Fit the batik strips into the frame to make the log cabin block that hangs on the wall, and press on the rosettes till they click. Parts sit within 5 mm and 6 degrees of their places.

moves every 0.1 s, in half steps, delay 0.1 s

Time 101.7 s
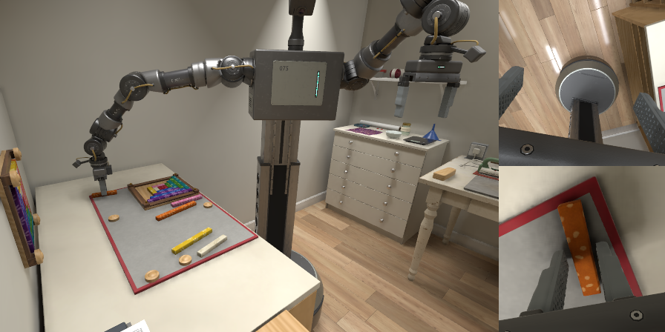C520 R341633516500600500456500590029e389517519 L608524417500600500401500488110e634447475

hold
R500500500500500500470
hold
hold
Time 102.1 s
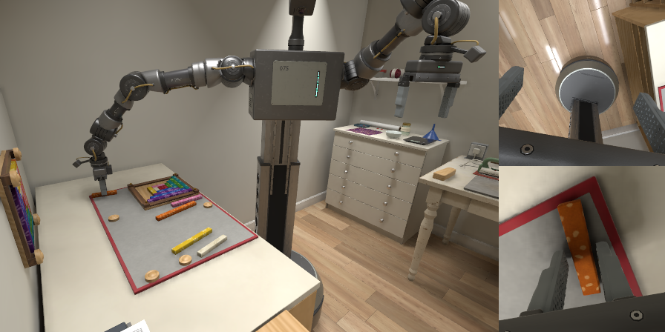C520 R342633516500600500456500590025e389517520 L608524417500600500401500488110e634447475

hold
R502480502
R508444504
R531430513
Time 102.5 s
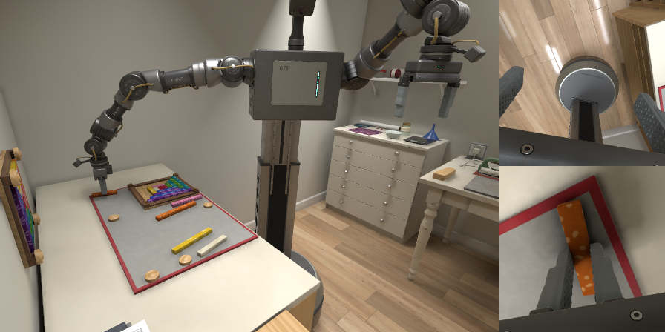C520 R342632517500600500456500590018e389516520 L608524417500600500401500488110e634447475

R567444525500494500500
R596470535500488500500
R608486539500486500500e502438536
R610498539500488498500e503454530
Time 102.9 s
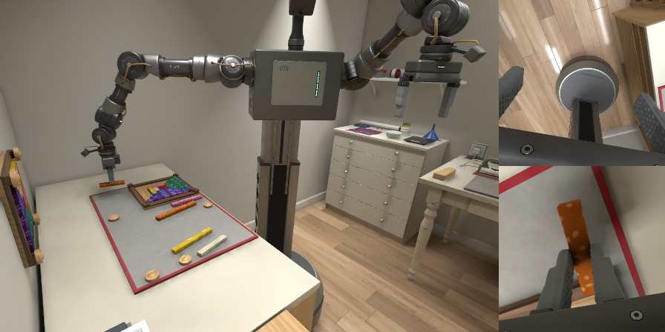C520 R353622521499600500453500588018e388497526 L608524417500600500401500488110e634447475

R610502541500488498500
R610502543500488498500
R610504543500488498500
R604506539500488498500
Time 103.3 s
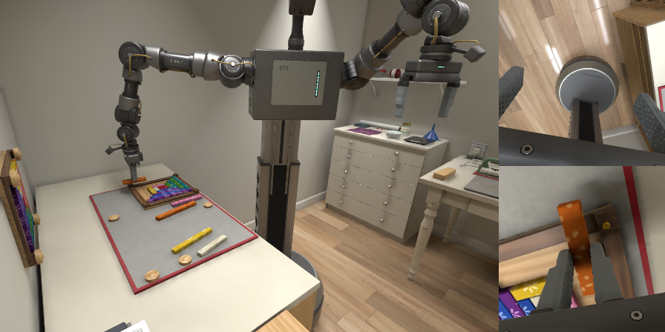C520 R371621528499600500446500584018e388490531 L608524417500600500401500488110e634447475

R588510532500488500500
R561510523500490500500
R529506511
R508502504
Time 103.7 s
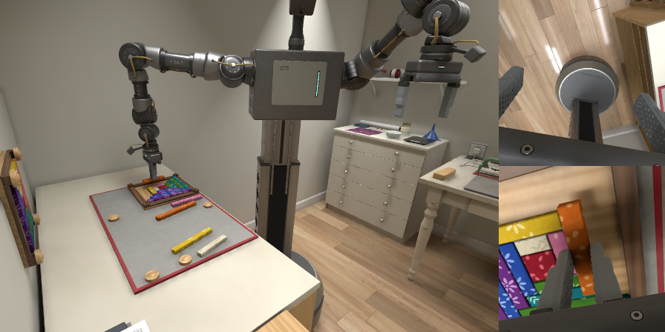C520 R392623536499600499439500579018e388490531 L608524417500600500401500488110e634447475

hold
hold
R500512500
R500522500
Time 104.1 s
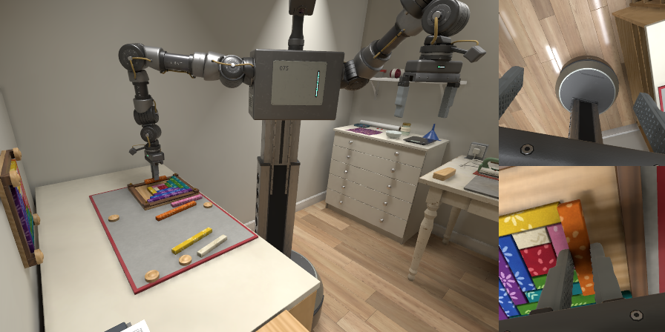C520 R393623537500600500438500579018e388491530 L608524417500600500401500488110e634447475

R500530500
R500526500
R502520500500498500500
R506510500
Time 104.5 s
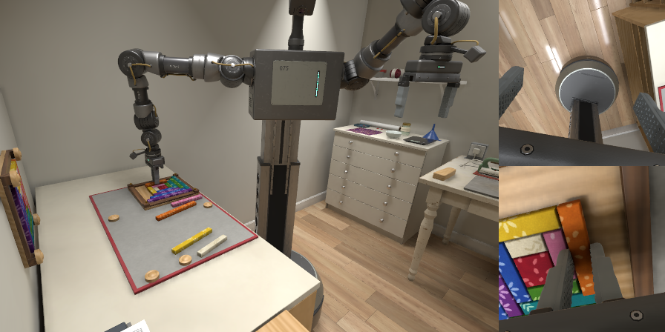C520 R393629537500600500438500579018e388496528 L608524417500600500401500488110e634447475

hold
hold
R500500500
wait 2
R500500500500500500511
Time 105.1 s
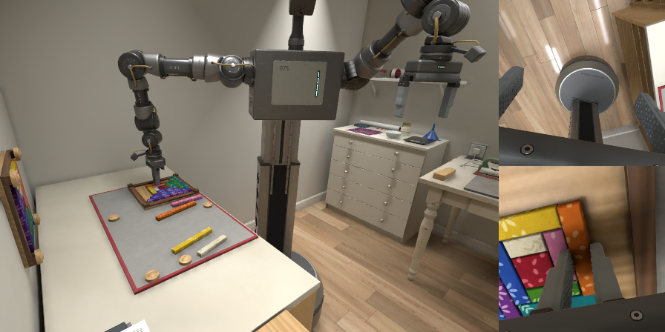C520 R393630537500600500438500578018e388498527 L608524417500600500401500488110e634447475

hold
hold
hold
R504484496
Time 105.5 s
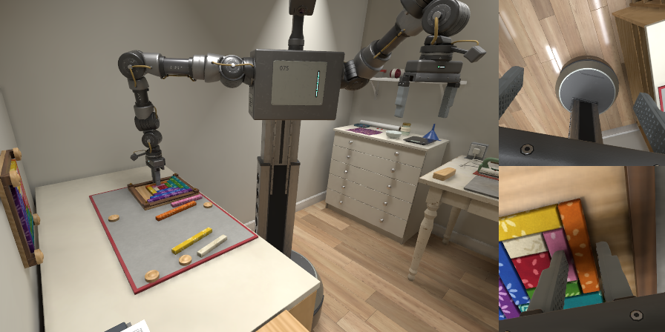C520 R393630537500600500438500578029e388498527 L608524417500600500401500488110e634447475

R509458488
R525448469500498500500
R543462444500496500500e503464520
R558482421500494500500
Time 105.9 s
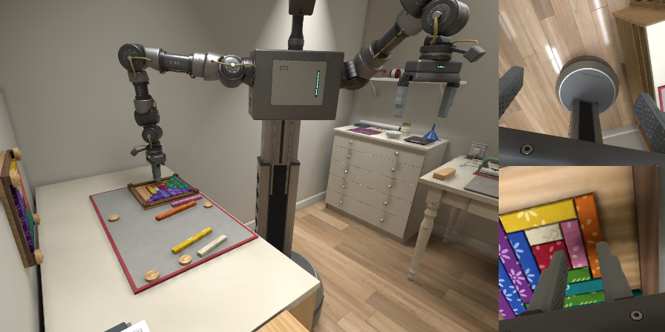C520 R397623533500600500437500578029e388491530 L608524417500600500401500488110e634447475

R564494409500494500500
R566500407
R566502407500494500500
R568502407500494500500
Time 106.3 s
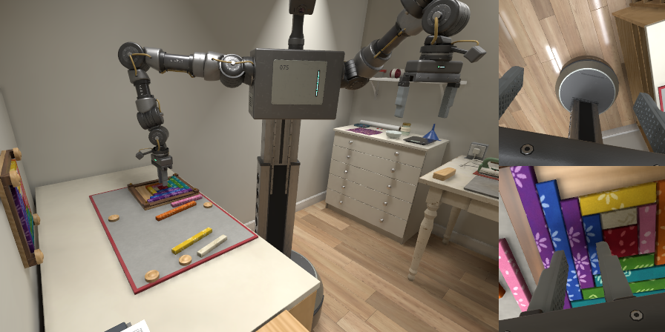C520 R409621515500600500434500575029e388492529 L608524417500600500401500488110e634446474

R568500409500494500500
R570498409500494498500
R566500409502494500500
R566502409502494500500
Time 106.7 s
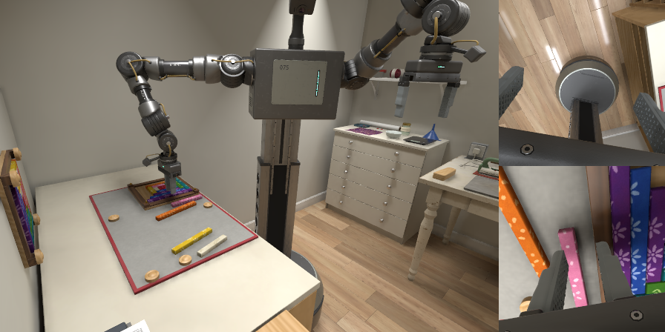C520 R423621497500600499431501572029e388502521 L608524417500600500401500488110e634446474

R566502407500494500500
R568500409500494500500
R568498409500494500500
R568500409500494500500
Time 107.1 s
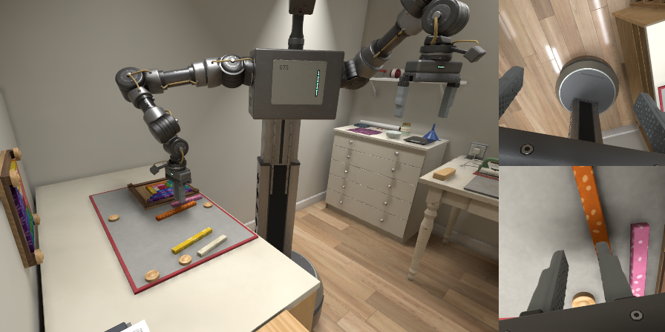C520 R435621481500600500428500570029e392516508 L608524417500600500401500488110e634446474

R568500409500494500500
R566500409500494500500
R566500409500494500500e556536409
R568500407500494500500e562528407
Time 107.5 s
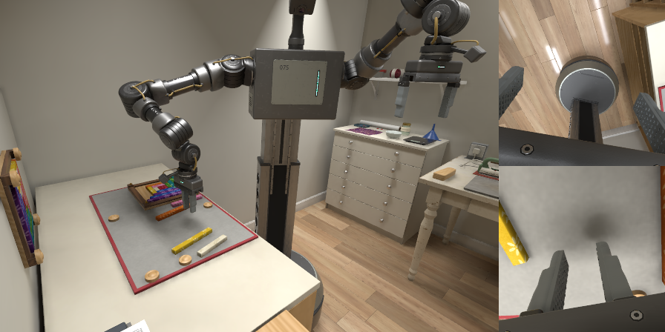C520 R450621461501600500425501566029e400527491 L608524417500600500401500488110e634446474

R568500409500494502500e566510405
R568500409e570496407
R566502407500494500500e574494412
R560506415500494500500e571504429
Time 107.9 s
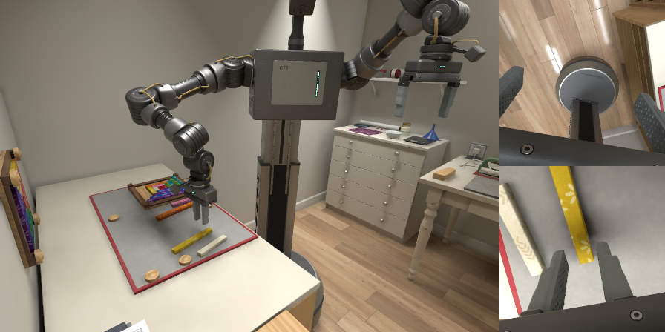C520 R464621442500600500423500564029e414530473 L608524417500600500401500488110e634446475

R553510429498494500500
R538510452498496500500
R517504475
R504500494
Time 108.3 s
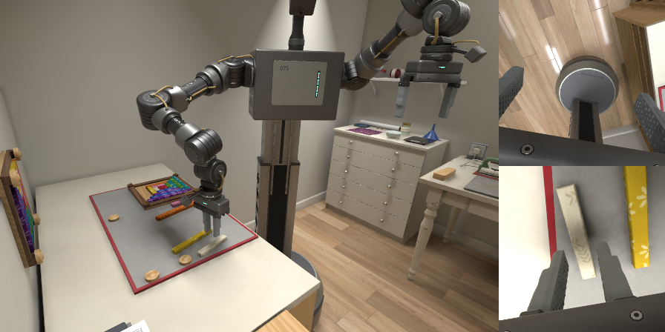C520 R474623430500600500421500561029e426531461 L608524417500600500401500488110e634447475

hold
hold
R498528500
R498554502500498500500
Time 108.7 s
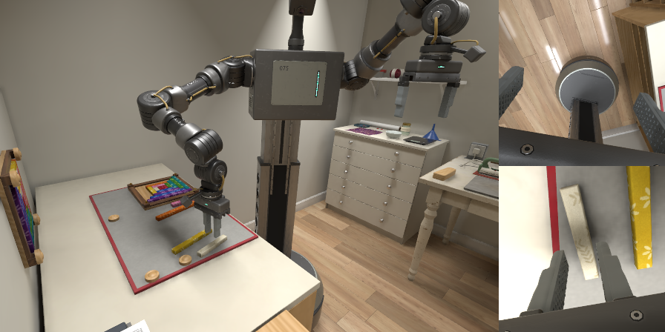C520 R474623429500600500421500561029e427531461 L608524417500600500401500488110e634447475

R498556502
R500536500
R500518500
hold
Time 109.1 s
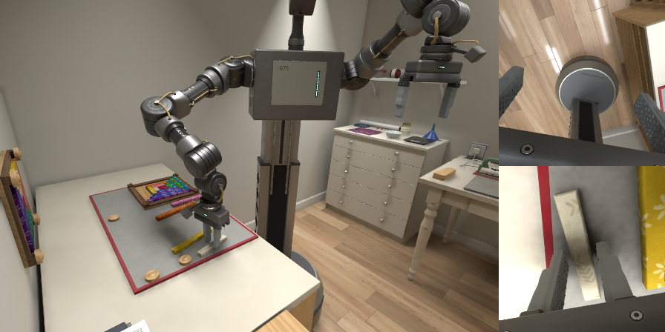C520 R474633430500600500420500560029e429536461 L608524417500600500401500488110e634447475

hold
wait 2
R500498500500500500470
hold
hold
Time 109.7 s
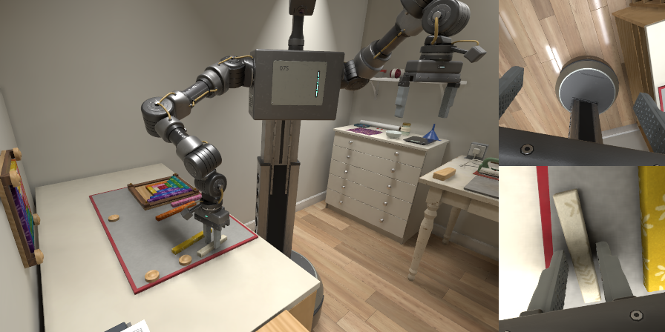C520 R473633430500600500420500560029e429536461 L608524417500600500401500488110e634447475

hold
hold
hold
R498480504
R494446508
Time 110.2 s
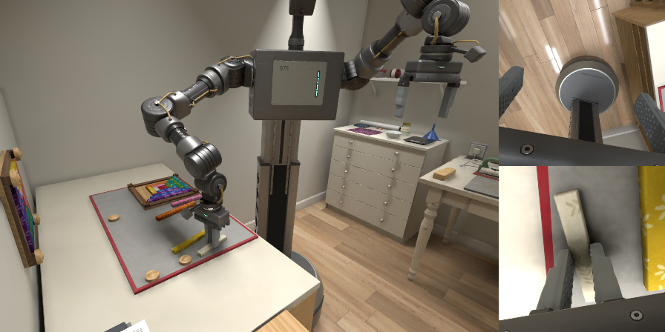C520 R474633430500600500420500560018e429536461 L608524417500600500401500488110e634447475

R479430523500494500500
R454444550500480500500
R433472571502470500500
R422490582502466500500
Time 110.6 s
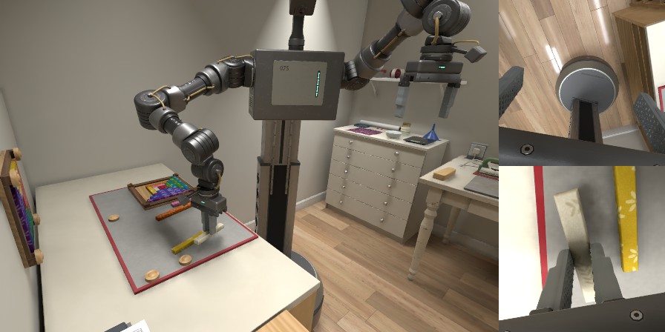C520 R469622434500600499417501556018e422530465 L608524417500600500401500488110e634447475

R420498584502466500500
R422500584500466500500
R424500586500466500500
R424500586500466500500
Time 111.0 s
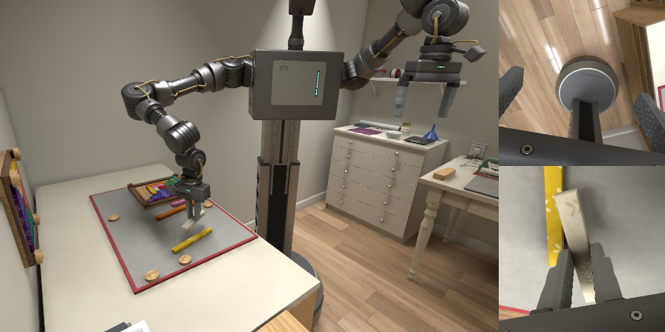C520 R455621448500600500407500537018e407526479 L608524417500600500401500488110e634447475

R424500584500466500500
R422500584500466500500
R420500584500466500500
R420500584500466500500
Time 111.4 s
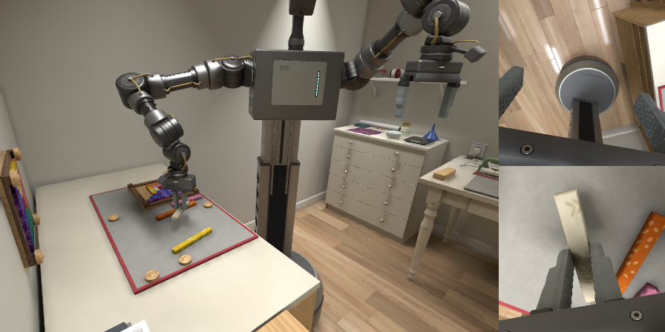C520 R438621467500600500401500512018e396519497 L608524417500600500401500488110e634447475

R424498584500466500500
R424498584500466500500
R422498584500464500500
R422500582500464500500
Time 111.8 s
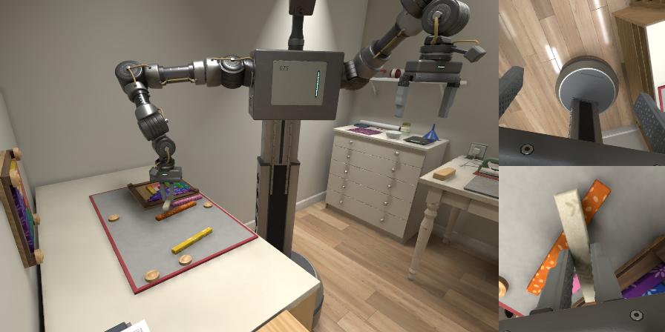C520 R422621483500600500401500488018e389509515 L608524417500600500401500488110e634447475

R422500582500466500500e493450566
R422500584500466500500e497454562
R422500584500464500500
R422502584500464500500
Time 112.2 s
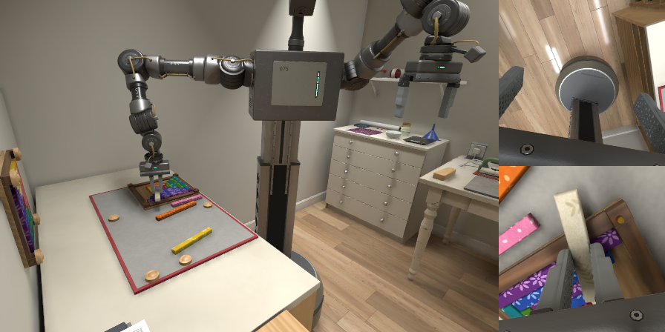C520 R406621499500600500406500465018e387499528 L608524417500600500401500488110e634447475

R428508578500466500500
R437510567500466500500
R458510546500472500500
R479506523
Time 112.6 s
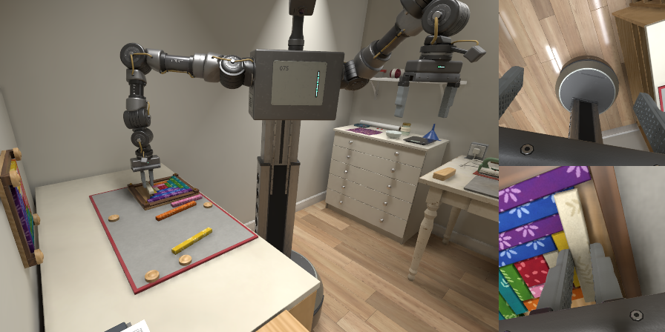C520 R391623515501600500417500443018e388493533 L608524417500600500401500488110e634447475

hold
hold
hold
hold
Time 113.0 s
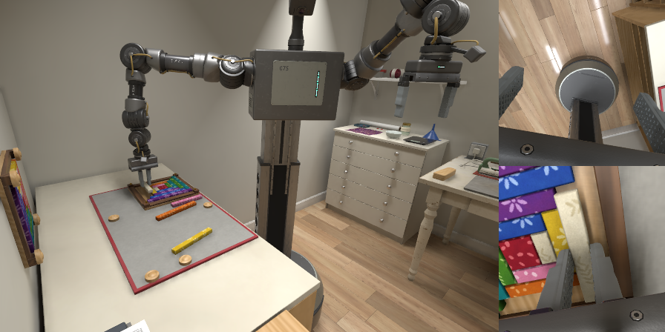C520 R388623517500600500421500438018e388493534 L608524417500600500401500488110e634447475

R500510500500498500500
R500522500
R502528500
R502526500
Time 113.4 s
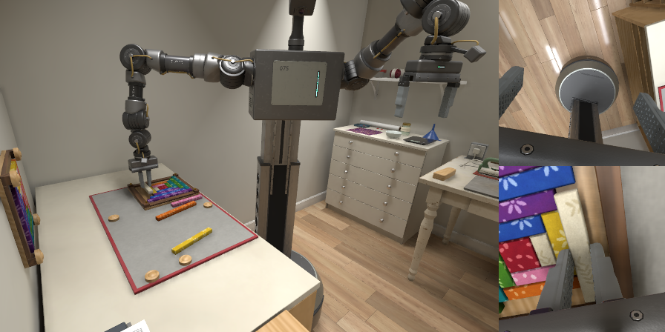C520 R389625517501600500422500438018e388494532 L608524417500600500401500488110e634447475

R504518500
R506510500
R506504500
hold
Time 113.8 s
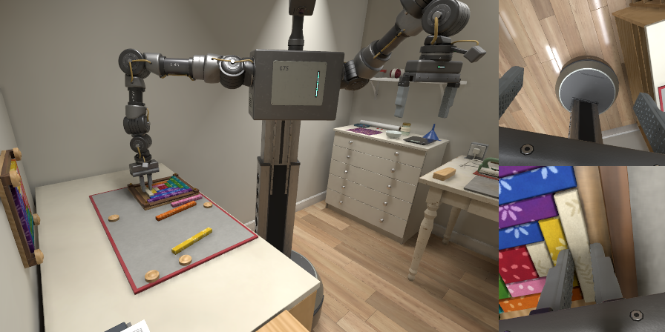C520 R389629517500600500422500438018e387498529 L608524417500600500401500488110e634447475

hold
hold
R500500500500500500510
hold
hold
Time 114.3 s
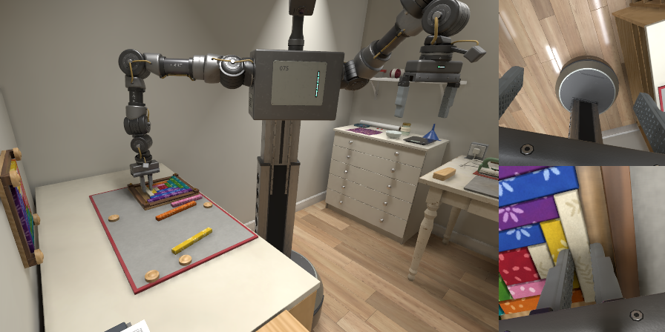C520 R390630517500600500422500438018e387498529 L608524417500600500401500488110e634447475

hold
R504484500500504500500
R510458498500510500500
R524448495500522500500e504464538
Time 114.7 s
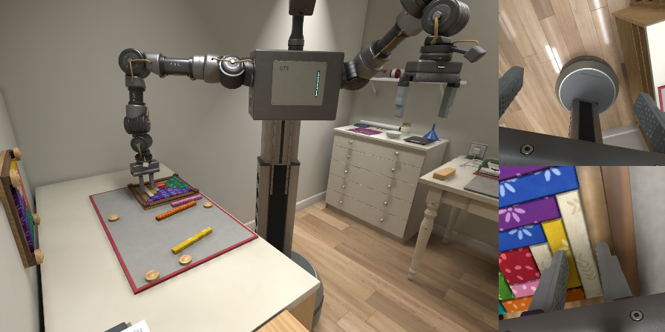C520 R390628517500600500421500439028e387497530 L608524417500600500401500488110e634447475

R543462488500540500500e503478526
R559482483500556500500e500498510
R565494481500562500500e498508498
R567500479500562500500
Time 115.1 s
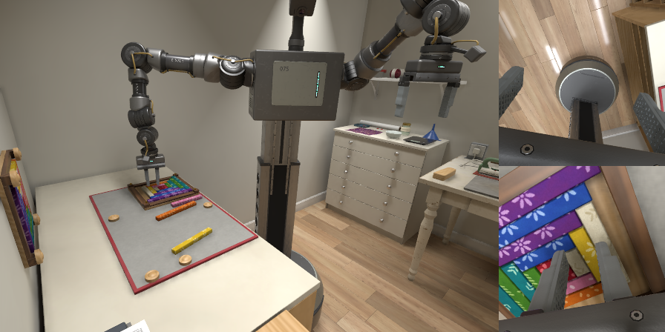C520 R399621515500600500406500465028e388492535 L608524417500600500401500488110e634447475

R567502479500560500500
R569500481500562500500
R569498481500562500500
R569500483500562500500
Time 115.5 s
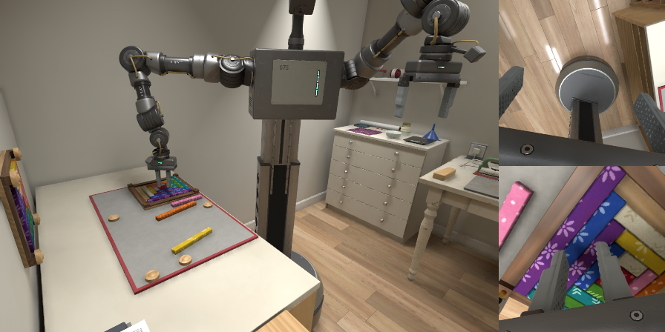C520 R411621511500600500400500501028e387496532 L608524417500600500401500488110e634446474

R569500481500562500500
R567502481500562500500
R567504481500562500500
R563508483500562498500
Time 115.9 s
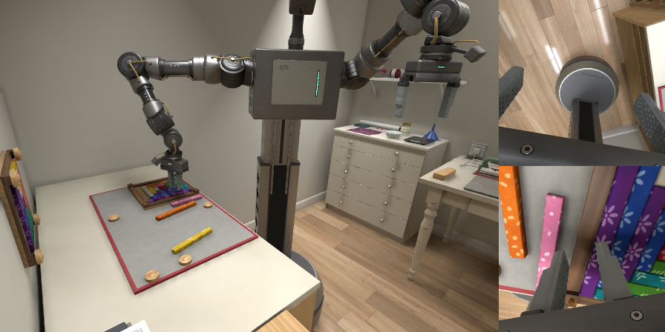C520 R426621508500600500412500547028e388502525 L608524417500600500401500488110e634446474

R555510485500562498500
R538510490500550500500
R520506495
R506500498500508500500
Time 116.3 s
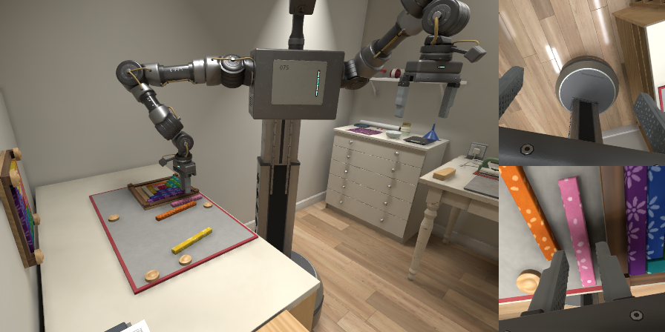C520 R435623505500600500433500574028e389509517 L608524417500600500401500488110e634446474

R500498500
hold
hold
hold
R502528502
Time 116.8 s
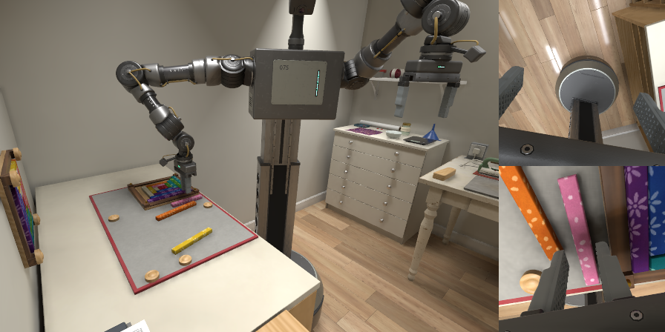C520 R436623505500600500436500577028e389510516 L608524417500600500401500488110e634446474

R502554504
R502556504
R500536500
R500518500
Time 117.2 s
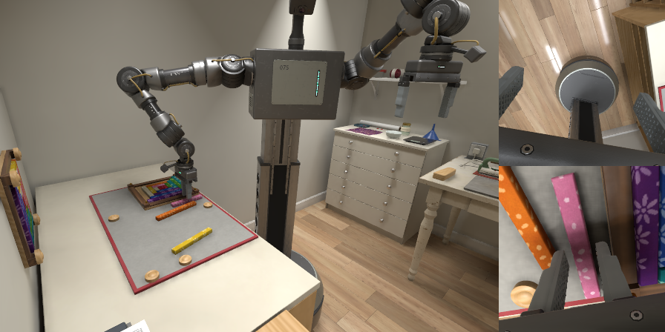C520 R436631505500600500436500577028e390515512 L608524417500600500401500488110e634446474

hold
hold
hold
hold
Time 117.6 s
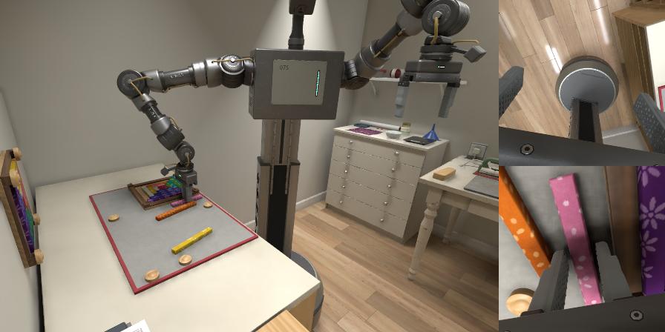C520 R436633505500600500436500577028e391517511 L608524417500600500401500488110e634446474

R500500500500500500471
hold
hold
hold
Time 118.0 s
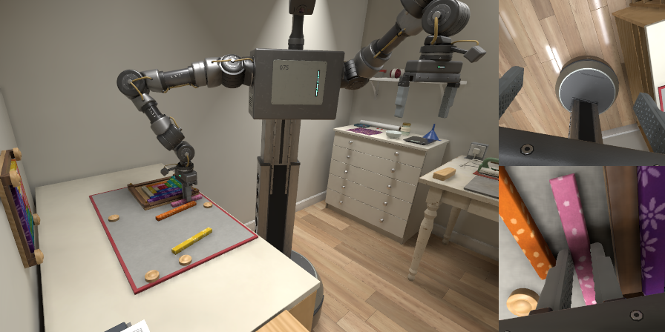C520 R436633505500600500436500577019e391517511 L608524417500600500401500488110e634446474

R498480502
R494444506
R477430519
R454444538500502500500
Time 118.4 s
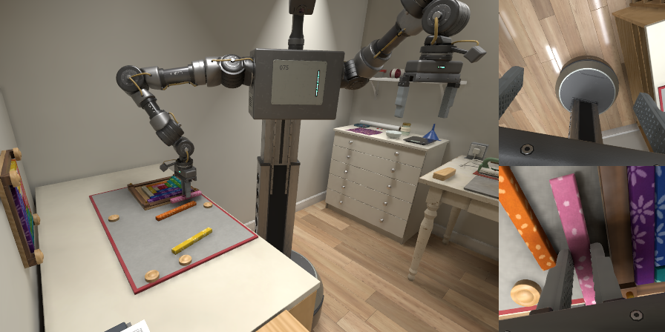C520 R435627506500600500436500577018e390513514 L608524417500600500401500488110e634446474

R433472555e490432577
R423490562e495442570
R419498560e499446562
R417498560500502500500
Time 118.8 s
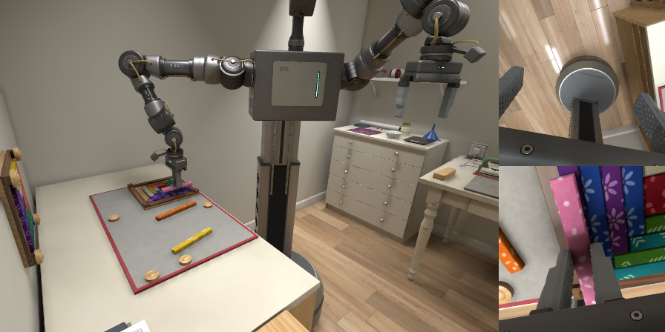C520 R422621516500600500436500577018e387500528 L608524417500600500401500488110e634447475

R419500564
R419500566
R419500564
R419502562
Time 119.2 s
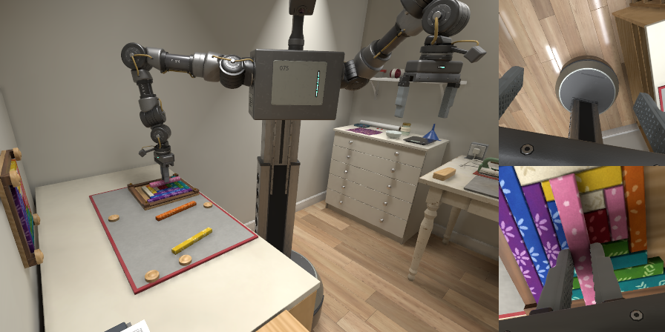C520 R405621529500600500437500578018e388492536 L608524417500600500401500488110e634447475

R425506560500502502500
R436512549
R456510534e497510486
R479506517
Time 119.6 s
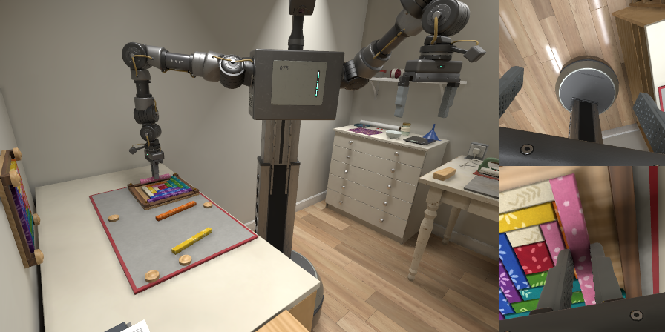C520 R391623539500600500438500578018e388490538 L608524417500600500401500488110e634447475

hold
R502500500
hold
hold
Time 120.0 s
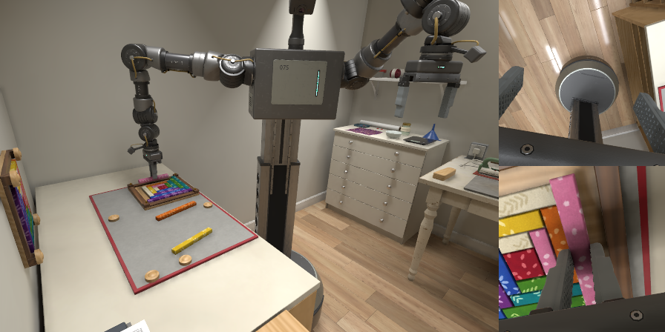C520 R389623540500600500438499578018e388491536 L608524417500600500401500488110e634446474

hold
R500510500500500498500
R500520498
R500528498e496532468
R500526498e497532470
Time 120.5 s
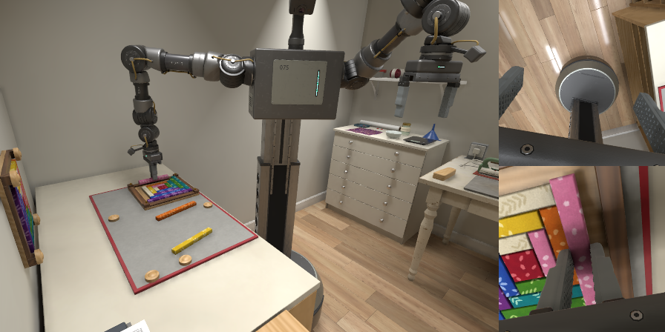C520 R389625541500600500438500578018e388493535 L608524417500600500401500488110e634446474

R504520500e499526476
R506510500e499512486
Re500506494
R504500500498500500500
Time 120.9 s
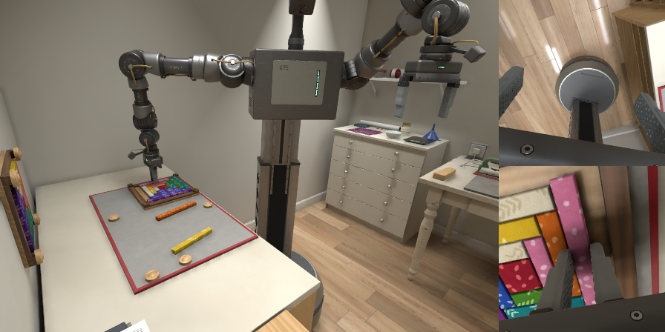C520 R390630540500600500438500578018e387498530 L608524417500600500401500488110e634447474

hold
R500500500
hold
hold
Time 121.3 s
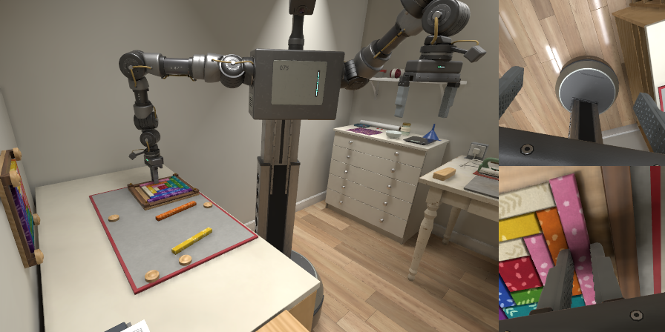C520 R390630540500600499438501578018e387498530 L608524417500600500401500488110e634446474

R500500500500500500511
hold
hold
hold
